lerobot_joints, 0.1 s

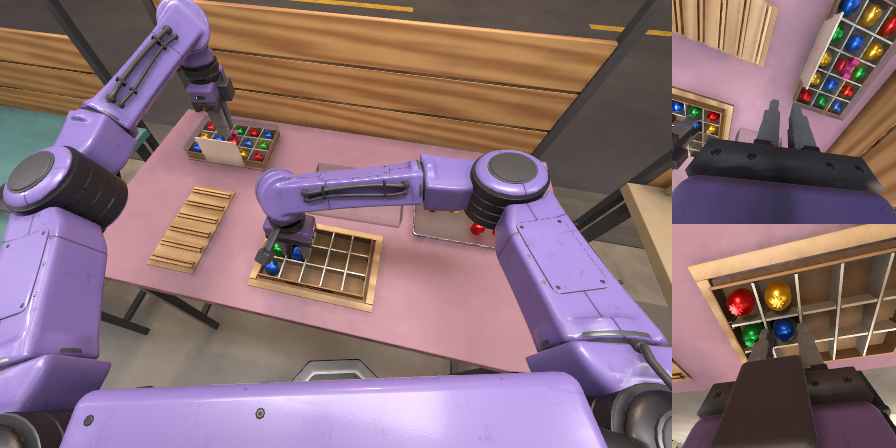R joints 87 6 80 91 -64 -96 130, 412 79 891, 0 0 -100, -25 -97 0, 37. L joints 91 21 103 41 -57 -123 -32, 672 242 1032, 0 0 -100, 100 -8 0, 17. Torso joints 765. Base. Head -2 58. Camera 119 -2 1467, 53 -2 -85, -3 -100 0
{"right_j1.pos": 86.6, "right_j2.pos": 5.9, "right_j3.pos": 80.4, "right_j4.pos": 91.4, "right_j5.pos": -64.5, "right_j6.pos": -96.2, "right_j7.pos": 129.7, "right_grip.pos": 40, "left_j1.pos": 91.0, "left_j2.pos": 21.2, "left_j3.pos": 102.7, "left_j4.pos": 41.2, "left_j5.pos": -56.6, "left_j6.pos": -123.2, "left_j7.pos": -32.3, "left_grip.pos": 18, "t1.pos": 765.3, "forward.pos": 0.0, "left.pos": 0.0, "turn_left.pos": 0.0, "pan.pos": -2.0, "tilt.pos": 57.9}

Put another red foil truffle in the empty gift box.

{"right_j1.pos": 89.0, "right_j2.pos": 7.2, "right_j3.pos": 81.1, "right_j4.pos": 92.8, "right_j5.pos": -61.7, "right_j6.pos": -97.4, "right_j7.pos": 129.9, "right_grip.pos": 49, "left_j1.pos": 91.0, "left_j2.pos": 21.2, "left_j3.pos": 102.7, "left_j4.pos": 41.3, "left_j5.pos": -56.6, "left_j6.pos": -123.3, "left_j7.pos": -32.2, "left_grip.pos": 18, "t1.pos": 765.4, "forward.pos": 0.0, "left.pos": 0.0, "turn_left.pos": 0.0, "pan.pos": -2.0, "tilt.pos": 57.9}
